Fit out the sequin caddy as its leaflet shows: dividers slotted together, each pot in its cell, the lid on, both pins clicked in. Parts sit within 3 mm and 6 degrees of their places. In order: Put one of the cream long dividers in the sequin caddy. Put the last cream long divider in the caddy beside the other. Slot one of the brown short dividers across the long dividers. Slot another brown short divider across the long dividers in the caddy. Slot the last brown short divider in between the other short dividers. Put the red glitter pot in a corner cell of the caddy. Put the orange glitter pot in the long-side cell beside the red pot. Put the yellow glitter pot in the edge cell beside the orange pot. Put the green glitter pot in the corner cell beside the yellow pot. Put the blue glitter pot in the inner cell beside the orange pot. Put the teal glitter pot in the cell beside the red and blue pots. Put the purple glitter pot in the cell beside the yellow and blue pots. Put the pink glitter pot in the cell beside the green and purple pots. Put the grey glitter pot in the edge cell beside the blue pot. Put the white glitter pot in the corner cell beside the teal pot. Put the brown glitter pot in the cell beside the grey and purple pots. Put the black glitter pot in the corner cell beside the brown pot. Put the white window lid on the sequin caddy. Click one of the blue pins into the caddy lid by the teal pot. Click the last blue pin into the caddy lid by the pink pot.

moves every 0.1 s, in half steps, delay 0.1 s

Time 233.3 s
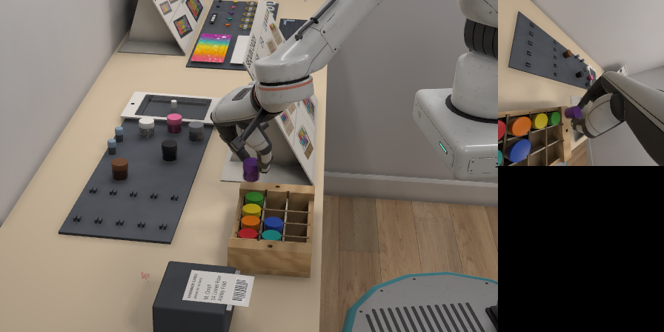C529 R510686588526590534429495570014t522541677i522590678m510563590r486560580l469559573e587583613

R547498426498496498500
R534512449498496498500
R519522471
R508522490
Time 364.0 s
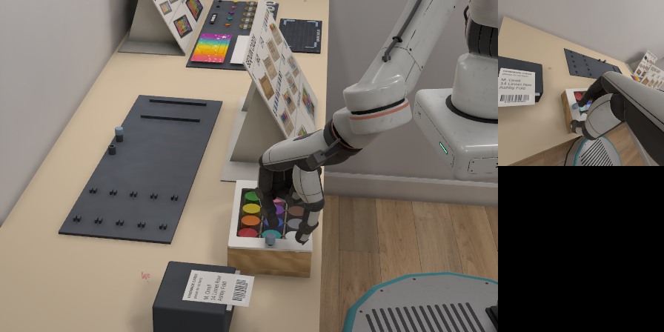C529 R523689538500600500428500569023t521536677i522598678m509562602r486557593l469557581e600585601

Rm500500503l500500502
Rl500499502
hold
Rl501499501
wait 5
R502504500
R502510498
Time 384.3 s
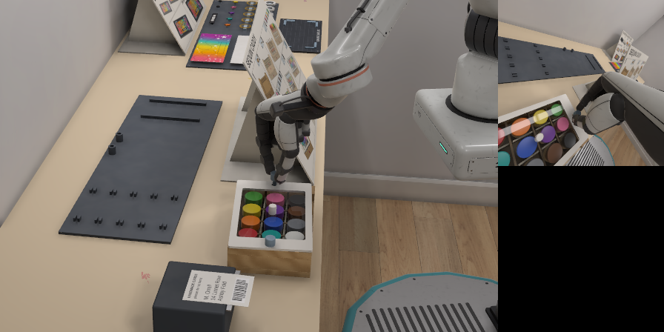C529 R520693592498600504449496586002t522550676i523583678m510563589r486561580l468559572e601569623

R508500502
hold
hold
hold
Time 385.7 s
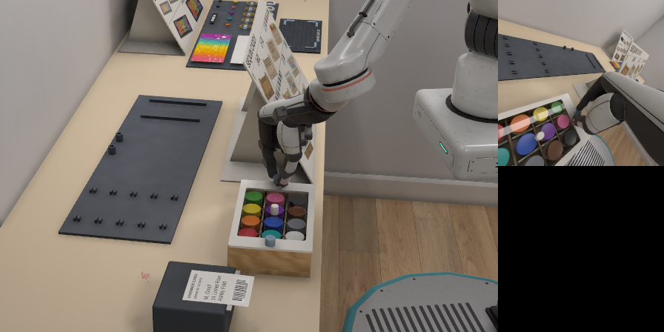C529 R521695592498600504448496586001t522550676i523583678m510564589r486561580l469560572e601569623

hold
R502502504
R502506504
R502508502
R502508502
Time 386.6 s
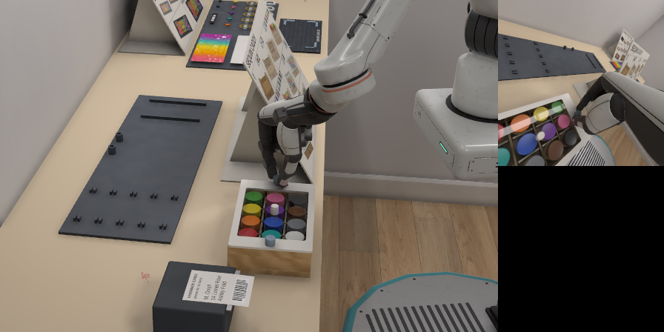C529 R521696592497600504448496586001t522550676i523583678m510564589r486561580l469560572e601569623

R502502504t501508498i501492498
R502498504t500499500i500499500
Ri500501500
R502496502t500499500i500501500
R502488502t500498500i500502500
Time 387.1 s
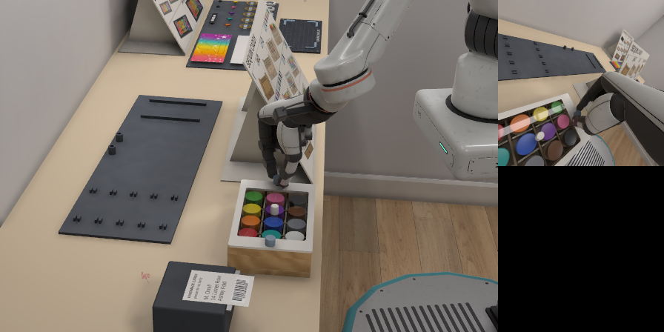C529 R521695592498600504448496586004t521548676i523584678m510564589r486561580l469560572e601569623

R504478500t500497500i500502500
R512470490498500498500t500491500i499509500m500499506r500497504l501497503
R521468479496500498500t500489500i499511500r500498504l500498504
R521478477496500498500i499509500m500497507r500497509l501497508
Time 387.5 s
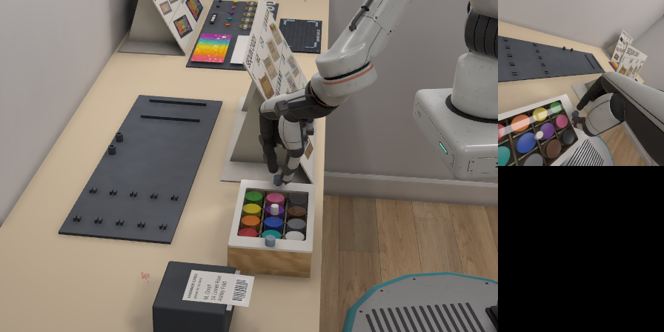C529 R522692591498600503448497586010t521544676i523588678m510563591r486560581l469559573e603568624

R517490481496500498500m499499508r500500506l500500505
R512498490m499501506r500499503l501500503
R508498494498500498500m499501506r500500503l501500502
Rl500500502
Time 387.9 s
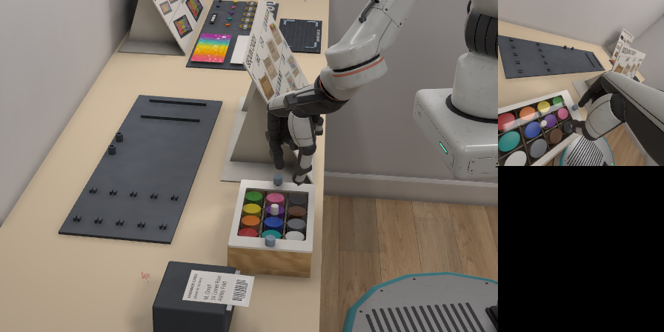C529 R526689587499600501449499586022t521536676i522598678m509561601r486558589l469557580e605567624

Rm500500503r500500503l500500502
Rm500500502r500500503l500500502
Rr500499502
Rr500499502l501499501
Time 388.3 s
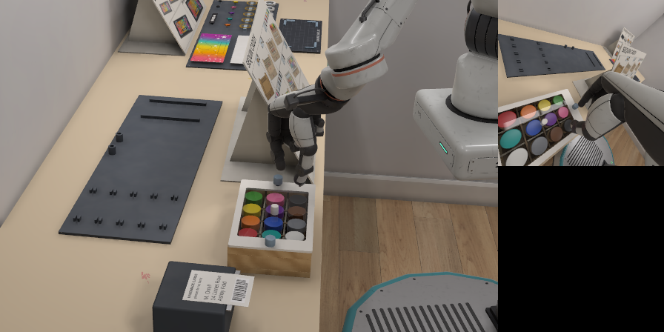C529 R526689586500600500449500586022t521536676i522598678m509561604r486558592l469556583e605567624

R502498502m500501501l501499501
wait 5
R502504502
R502510502
R502514502
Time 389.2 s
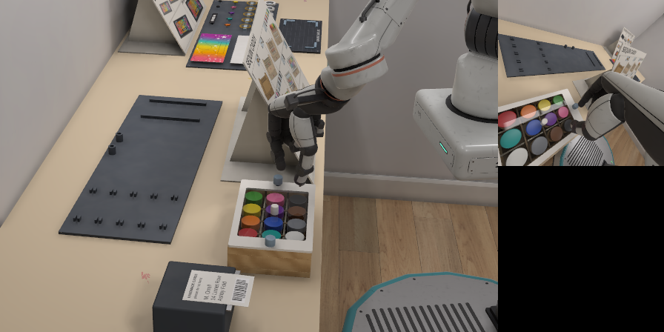C529 R526689586500600500449500586023t521536676i522598678m509562606r486557594l470555584e605567624

R502514502
R502512502
R502510502
R502514502
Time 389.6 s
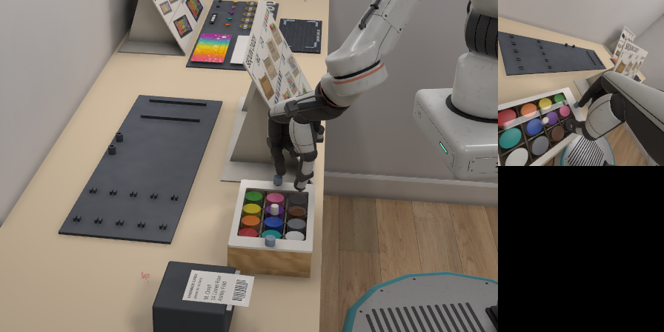C529 R526692586500600500449499586022t521536676i522597678m509562606r486557594l470555584e604567623

R502518502i499501500
R504520502
R504516502
R504514504
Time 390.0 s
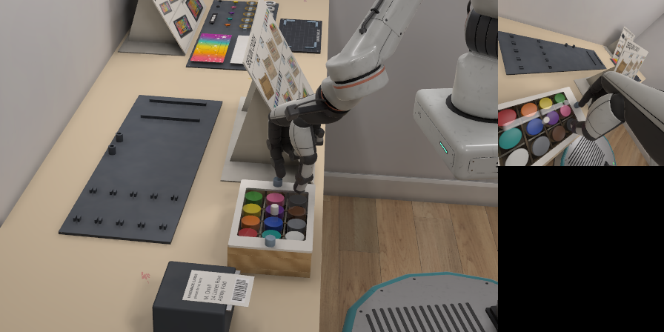C529 R526693586499600501449499586023t521536676i521598678m509562606r486557594l470555584e604568622

Ri500500501
hold
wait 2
R502504504t500496500i499504501
R502494504t500491500i499511500
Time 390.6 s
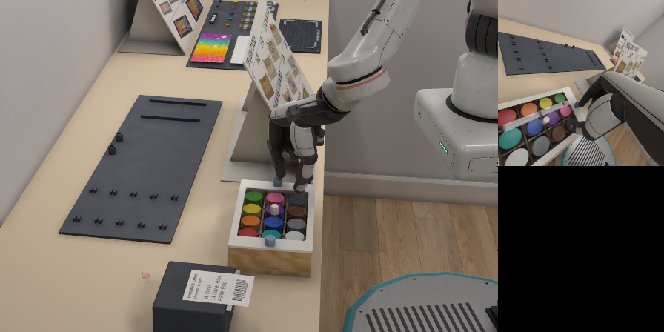C529 R526693586498600501449498586023t521536676i521598678m509562606r486557594l470555584e604568622

R502492504t500488500i499516500
R502490504i500513499
R508484508i500503500
R519474513i500498500
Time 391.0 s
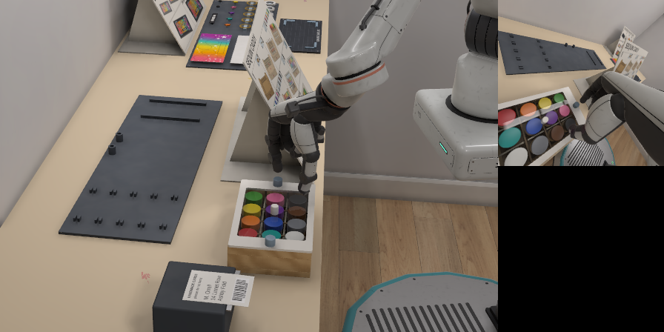C529 R527692586500600500448500586042t521524676i521613678m509562606r486557594l470555584e604567623

R533458523
R545442530
R549434534
R547436534
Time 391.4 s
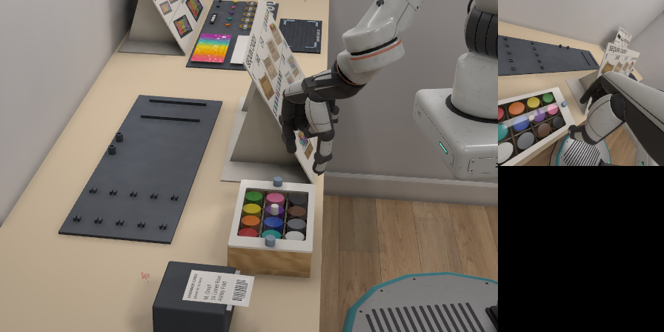C529 R534682591499600500448500586042t521523676i521611678m509562606r486557594l470555584e611562630

R535456525
R521474515
R510488508
R506492506
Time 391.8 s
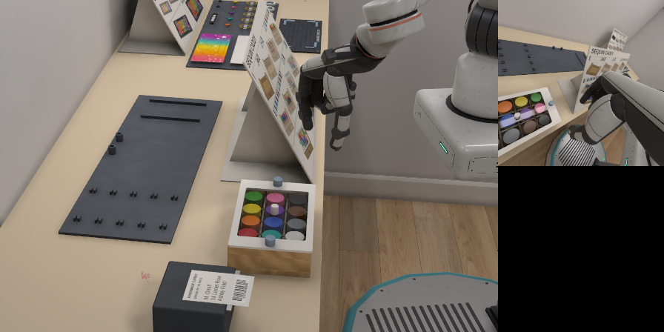C529 R541673595499600500448500586042t521523676i521611678m509562606r486557594l470555584e619558639

R504494506
hold
hold
hold
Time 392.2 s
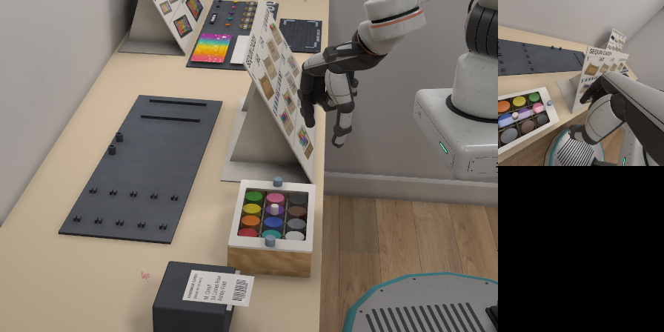C529 R541673596500600500449500586042t521523676i521611678m509562606r486557594l470555584e620558640

hold
hold
hold
hold
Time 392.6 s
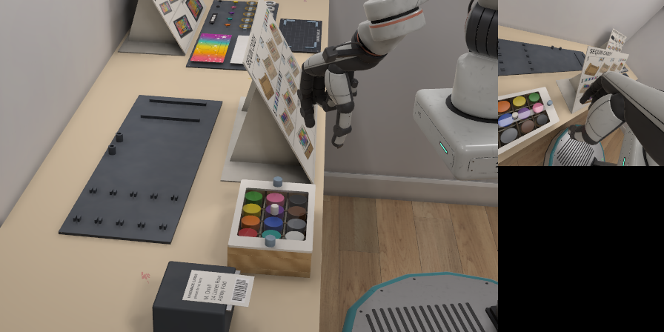C529 R541673596500600500449500586042t521523676i521611678m509562606r486557594l470555584e620558640

hold
hold
hold
hold
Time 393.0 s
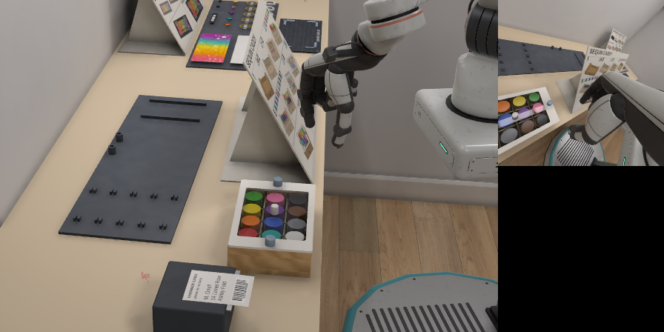C529 R541673596500600500449500586042t521523676i521611678m509562606r486557594l470555584e620558640

done
